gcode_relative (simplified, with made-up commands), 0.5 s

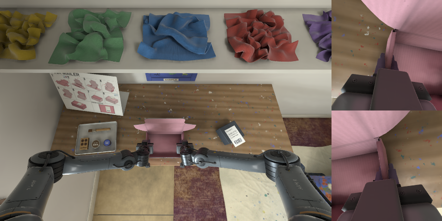R 348 -109 24, 46 0 -89, 0 -100 0, 14. L 349 121 28, 49 0 -87, 1 -100 0, 13. Base. Camera 216 0 938, 36 0 -93, 0 -100 0

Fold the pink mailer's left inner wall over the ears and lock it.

T1 G91 G1 X0.0 Y0.0 Z0.0 A0.0 B0.0 C0.0 S13.3
T2 G91 G1 X0.3 Y-0.3 Z-4.3 A0.0 B0.2 C0.1 S11.5
